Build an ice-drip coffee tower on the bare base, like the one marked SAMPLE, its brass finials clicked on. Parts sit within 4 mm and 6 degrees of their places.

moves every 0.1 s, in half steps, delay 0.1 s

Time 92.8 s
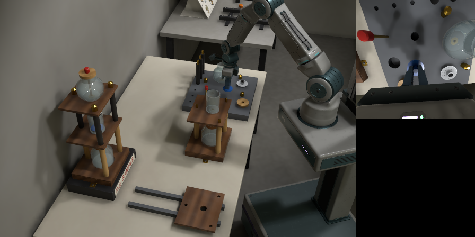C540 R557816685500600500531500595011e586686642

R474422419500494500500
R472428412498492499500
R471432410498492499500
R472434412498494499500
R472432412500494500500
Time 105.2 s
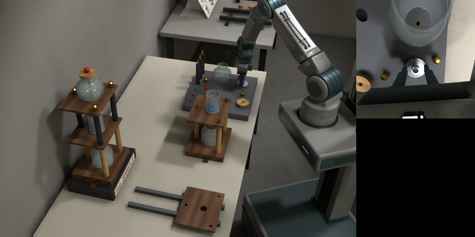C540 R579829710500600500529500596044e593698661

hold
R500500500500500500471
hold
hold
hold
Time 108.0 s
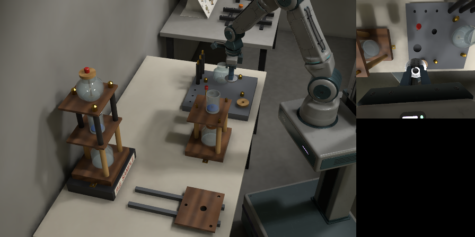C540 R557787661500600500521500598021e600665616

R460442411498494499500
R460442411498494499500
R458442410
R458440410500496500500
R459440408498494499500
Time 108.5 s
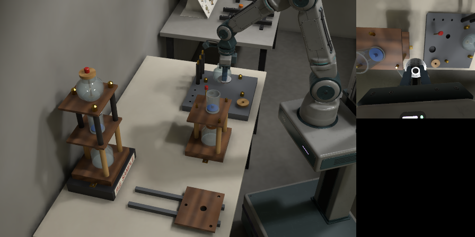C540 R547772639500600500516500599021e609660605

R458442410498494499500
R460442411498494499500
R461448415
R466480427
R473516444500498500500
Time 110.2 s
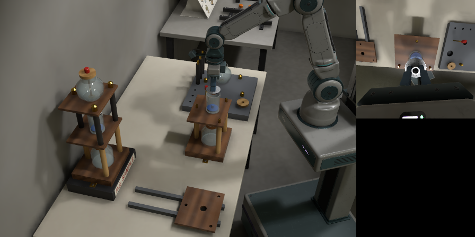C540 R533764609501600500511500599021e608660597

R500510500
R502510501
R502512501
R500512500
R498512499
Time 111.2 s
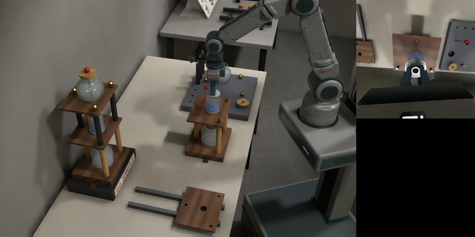C540 R533768609501600500511500599021e605661597

hold
hold
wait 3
R500500500498500499515
hold
hold
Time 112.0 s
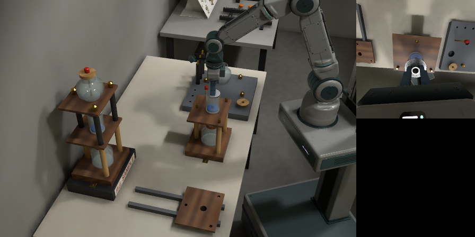C540 R533768609502600500511500599026e605661597

hold
R500488500
R499468502
R497456522
R495464559502496501500
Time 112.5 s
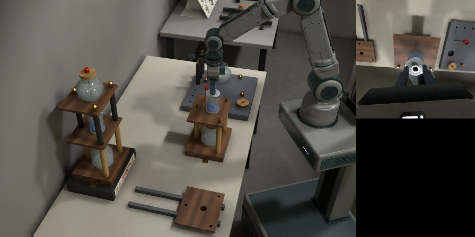C540 R533765609502600499511501599036e606661597

R490486593500490500500
R489508612500484500500
R488522614500480500508
R488526614502478501500
R488526614502478501500
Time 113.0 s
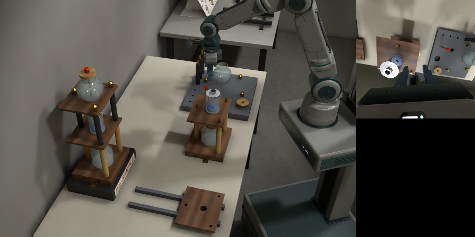C540 R531764633501600499499501600044e603662603

R488526614502478501500
R488526614500478500500
R488526614500478500500
R490526614502478501500
R489524612501478502500
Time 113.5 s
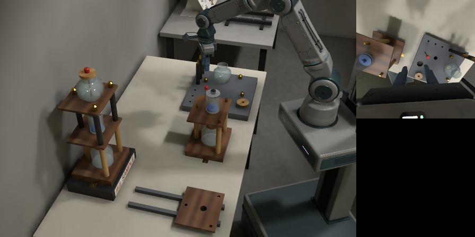C540 R528771661502600499480501598044e592670616

R489524612501478502500
R488526614502478501500
R488526614502478501500
R489526612500478500500
R489526612499480502500
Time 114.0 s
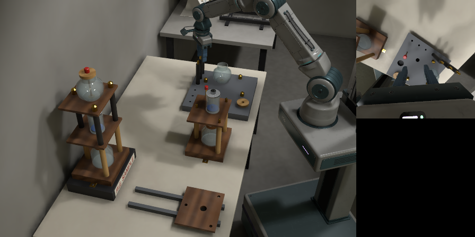C540 R525777689501600500462500592044e584681633

R489526612501480502500
R491534600501484502500
R493550577
R495558551
R497552524
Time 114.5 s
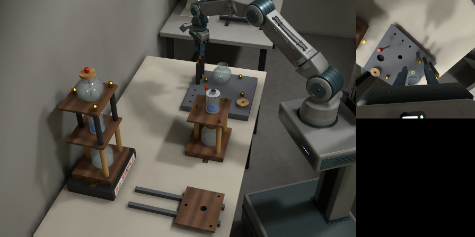C540 R522786713500600499450500587044e580699651

R498534506502500501500
R500518500
hold
hold
hold
hold
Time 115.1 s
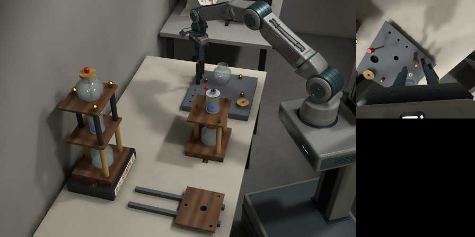C540 R522793715500600500450500587044e578705654

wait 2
R500522500
R498546501
R498572501
R499580502
R502572501
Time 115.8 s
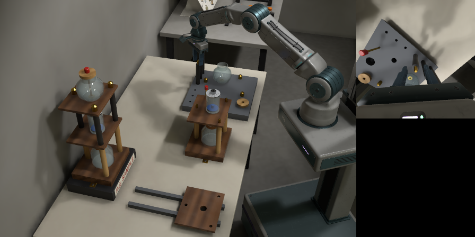C540 R522803715500600500450500587044e577709655

R500554500
R500536500
R500526500
hold
R500504500
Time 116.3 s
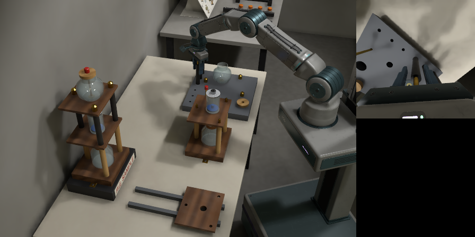C540 R522814715500600500450500587044e575715657

hold
R500500500500500500469
hold
hold
hold
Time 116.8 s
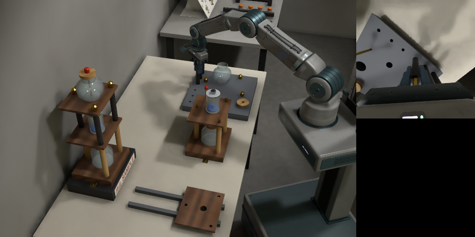C540 R522814716500600500450500587020e575716657

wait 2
R500474500500500500490
R501444498
R504410495
R510394486
R526394468
R545410447498502499500
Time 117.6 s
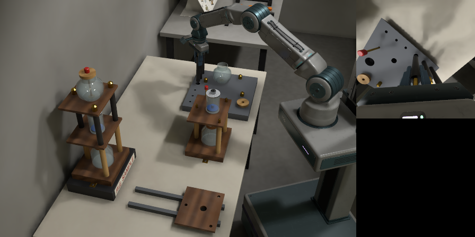C540 R523799715499600500450499587020e578706654

R562434427498506499500
R570452415499510498500
R572464407501510498500
R574466408500510500500
R574466408498510499500
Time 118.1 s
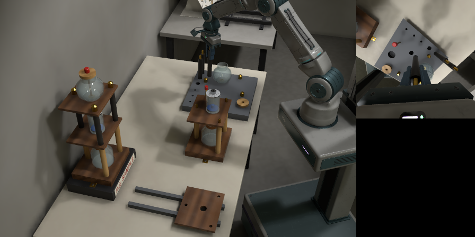C540 R537783697500600501455499589020e589681640

R574466410498512499500
R566466405499512498500
R559464401499512498500
R550464396498512499500
R541462391498512499500
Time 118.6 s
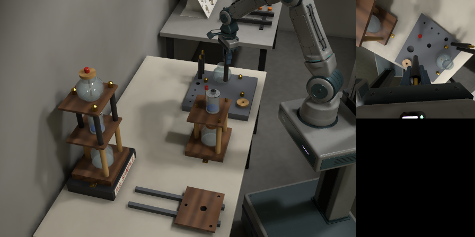C540 R554774674500600500464500593020e605665622

R528462387498510499500
R514462385499510498500
R501462385499512498500
R489462386498512499500
R476462386500510500500
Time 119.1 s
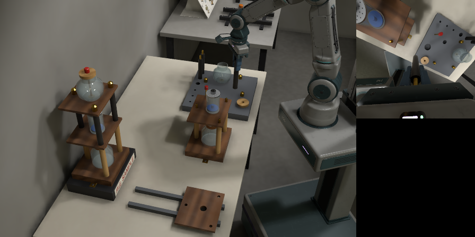C540 R561765646501600500473500596020e622657606

R467464390500510500500
R458466391498512499500
R454466392498512499500
R451466393498510499500
R452466391498510499500
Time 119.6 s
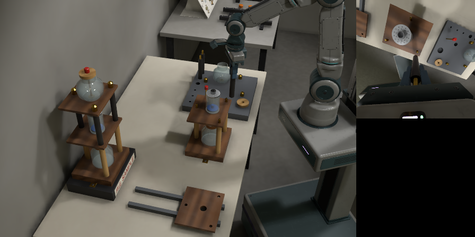C540 R553756619501600500483500599020e628655600

R451466393498512501500
R452472397499510502500
R460498412500506500500
R468528432
R482544463498502499500
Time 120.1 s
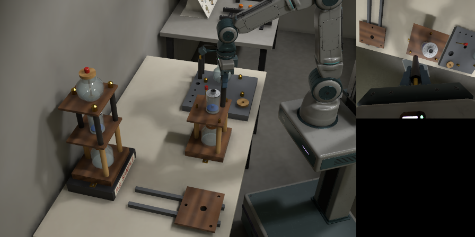C540 R542749593501600500491500600020e622656597

R493542488
R500526500
hold
R500502500
hold
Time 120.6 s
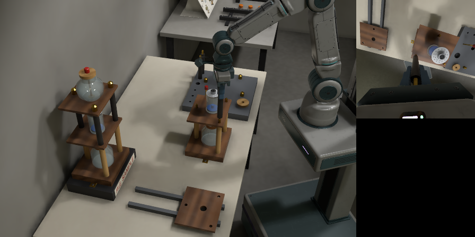C540 R539757588501600500492501600020e616657596

hold
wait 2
R500502500
R502506501
R502510501
R501510502
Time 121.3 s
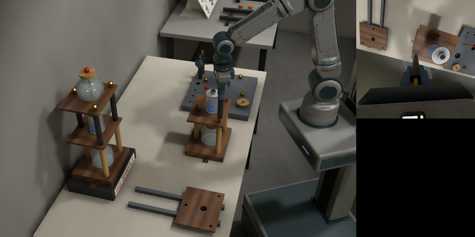C540 R539758588501600500492500600020e616657596

R501510502
R502512501
R500512500
R500512500
R500510500
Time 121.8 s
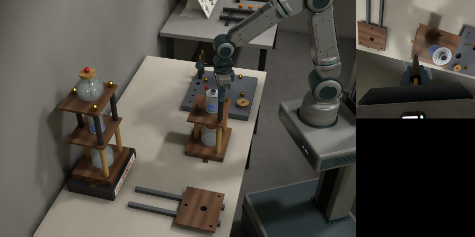C540 R540761588501600500492500600020e615658596

R500512500
R500512500
R500512500
R500510500
R500510500
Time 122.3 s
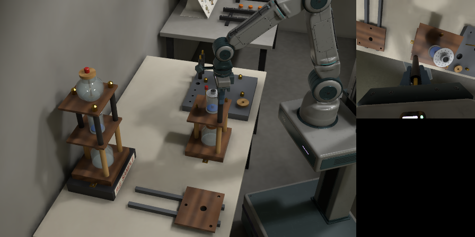C540 R539764588501600500492500600020e613658596

R500508500
hold
R500500500
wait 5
R502500501500500500516
hold
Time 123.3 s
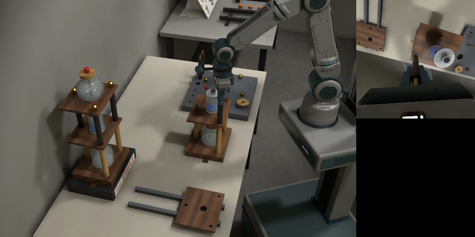C540 R539765588501600500492500600020e613658596

hold
hold
R498488499
R500466500
R500436500
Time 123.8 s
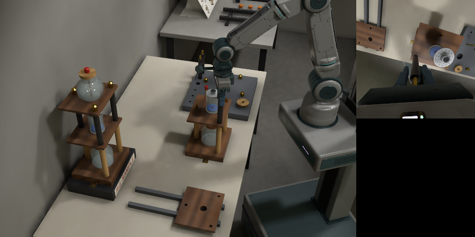C540 R539764588501600500492500600036e613658596

R500406500
R497402516
R495428551502498501500
R493468586500496500500
R489506605500492500500
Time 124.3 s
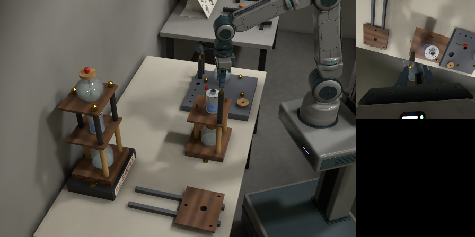C540 R539744594500600500491500600036e621656597

R489526612500490500508
R488536614502490501500
R488534614502492501500
R490534614500492500500
R488534614500490500500
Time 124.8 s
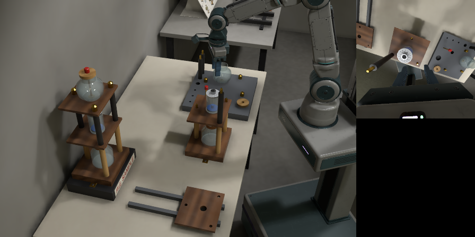C540 R536751622500600500484500599044e616658602

R490536614502490501500
R488534614502490501500
R490534614502490501500
R490534614500490500500
R490534614500492500500
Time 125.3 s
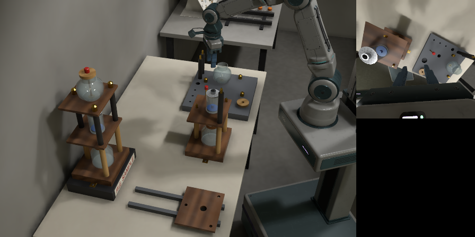C540 R533760651500600500475500597044e605663612

R489534612502492501500
R489534612502490501500
R489534612502490501500
R490534614502490501500
R488534614502492501500
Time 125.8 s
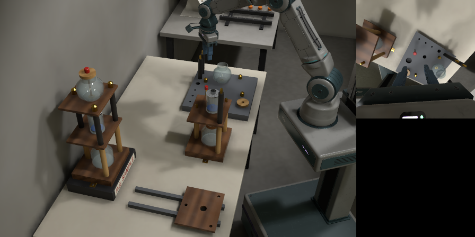C540 R530768679501600500467500594044e594672627

R488534614500492500500
R488534614500490500500
R488534614502490501500
R489534612501490502500
R490534610501492502500
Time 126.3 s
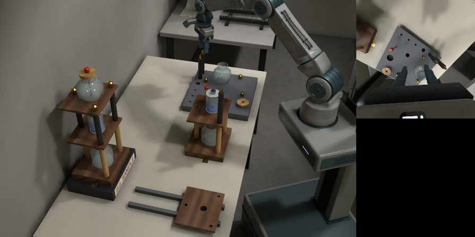C540 R527777707501600500459500591044e586688645

R491542600500494500500
R493556579502496501500
R495562551502498501500
R497552524
R498536508
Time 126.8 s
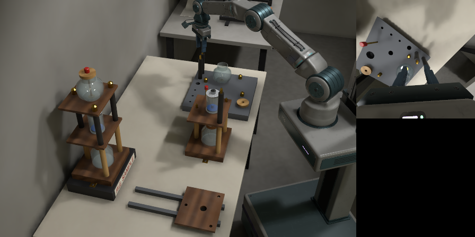C540 R526789727500600500456500590044e581711661

hold
R500508500
hold
hold
hold
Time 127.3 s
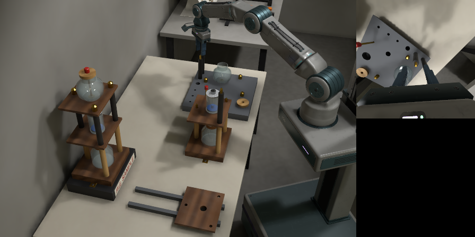C540 R525793727500600500456500590044e581714662

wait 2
R500520500
R499544502
R499572502
R498580501
R500572500
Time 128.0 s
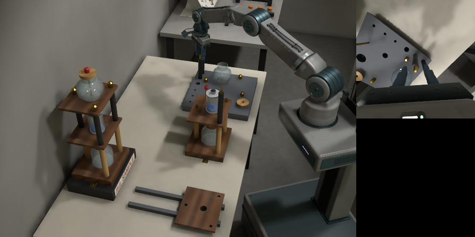C540 R525803728500600500456500590044e580717663

R500552500
R500534500
R501526498
hold
R500504500
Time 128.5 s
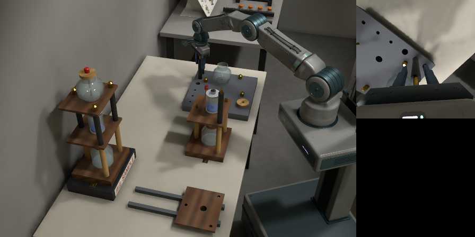C540 R525814728500600500456500590044e578724664

hold
R500500500500500500469
hold
hold
hold
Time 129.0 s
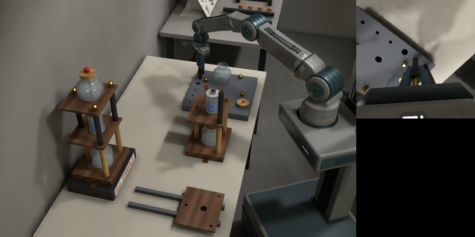C540 R525814728500600500456500590021e578724664

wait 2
R500476500500500500490
R501448498
R500414492
R500402479
R497408449500504500500
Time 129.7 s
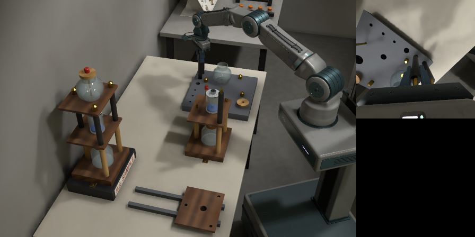C540 R525803727500600500456500590020e579719663

R493428419498510499500
R492444397498514499500
R492450395500516500500
R493454393500518500500
R493454393498518499500
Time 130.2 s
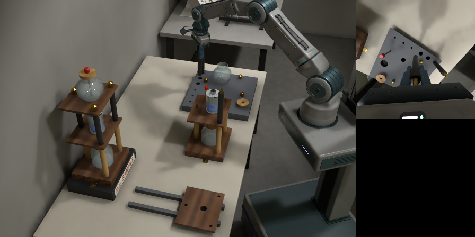C540 R524786705499600501465499594020e582696649

R491454393498518499500
R493452393498518499500
R493452391501518498500
R493452393501516498500
R491454393498516499500
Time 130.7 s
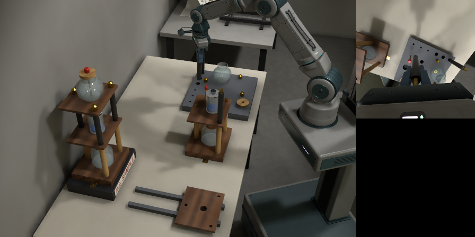C540 R522775678500600501480499598020e585680631

R493454393498518499500
R493454393498518499500
R493452393500518500500
R491452393498518499500
R493452393498518499500
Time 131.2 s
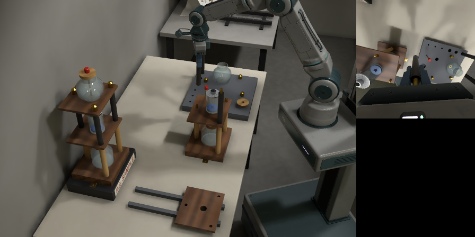C540 R520763652500600501495499600020e591670616

R491454393498516499500
R491454393500516500500
R493454393500518500500
R494460398500516500500
R495490415498510499500
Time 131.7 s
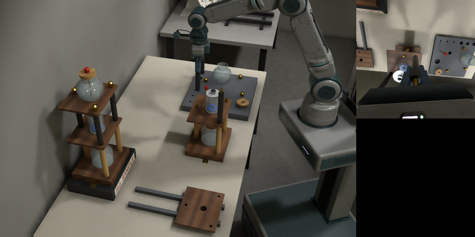C540 R518751625500600500511500599020e598665604

R495522434
R497540463
R498538485500500500500
R500524500
R499512502
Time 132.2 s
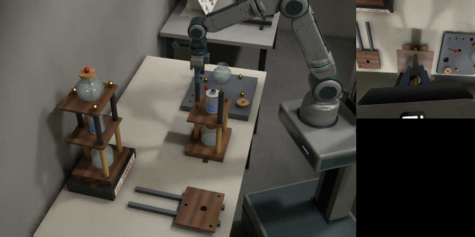C540 R518757613501600500514500599020e598664600

hold
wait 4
R500502500
R499506498
R499510498
R501510498
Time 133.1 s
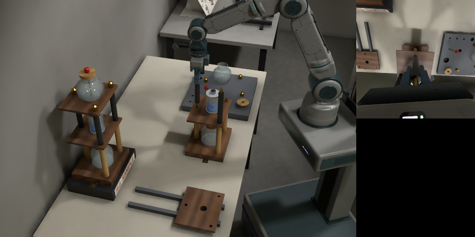C540 R517758614501600500514500599020e597665600

R500510500
R500510500
R500512500
R500512500
R500512500
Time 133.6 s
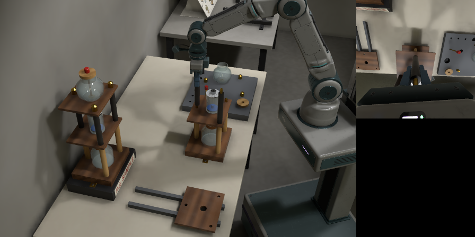C540 R517761613501600500514500599020e596665600

R500512500
R500512500
R502512501
R502510501
R500510500
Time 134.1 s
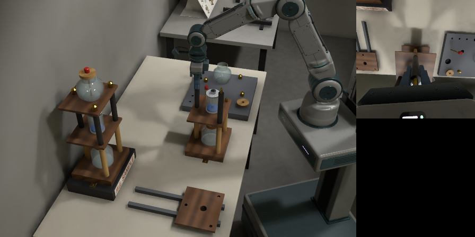C540 R517764613500600500514500599020e595666600

R500508500
hold
hold
R500500500
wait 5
R500500500500500500516
hold
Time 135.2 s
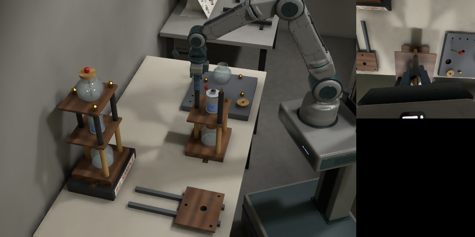C540 R517765613501600500514500599020e594666600

hold
hold
R500486500
R500464500
R500432500
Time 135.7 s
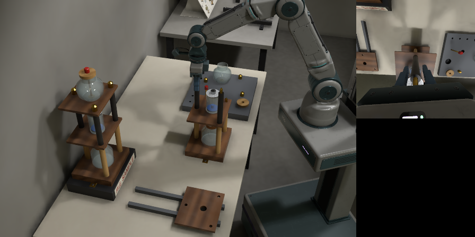C540 R517763613501600500514500599036e594666600

R502406501
R502406520
R507432552500502500500
R510474585500504500500
R513510602501506502500
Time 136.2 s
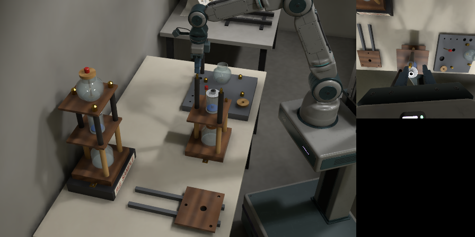C540 R518745620500600500514500599036e601663600

R515532609503506505508
R516538612503506505500
R516536612501506504500
R514538611501508504500
R514538611503508505500
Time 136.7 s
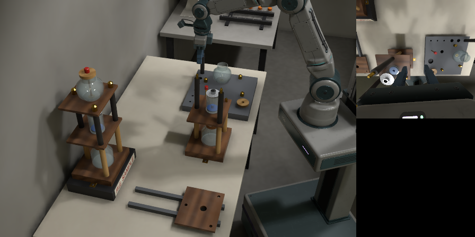C540 R522752647497600501520500598044e599665608

R516538612503508505500
R516536612502506507500
R516536612502506507500
R515536609503506505500
R515536609503508505500
